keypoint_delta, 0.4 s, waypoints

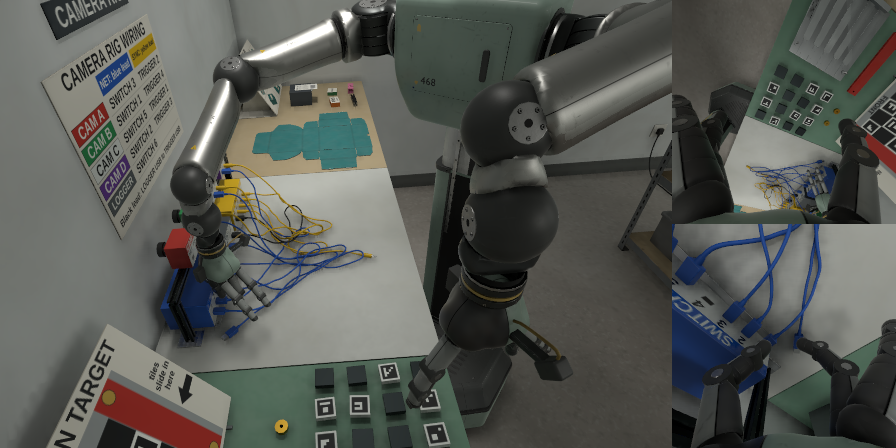R -293 709 638, 1 100 -1, 84 -1 -54, 29, tips 0 -24 145, 23 102 129, 0 22 147, -23 103 128. L 137 454 276, -1 100 -1, -90 -1 -44, 126, tips 0 76 145, 23 -101 131, 0 -74 146, -23 -103 129. Base. Camera 791, -3 62 78, 100 5 0

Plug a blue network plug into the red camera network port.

R496514456488500480512500524t500500500i500500500m500500500r500499501 L501500500503501501495501497t500500500i500498499m500500500r500500500 B500500500
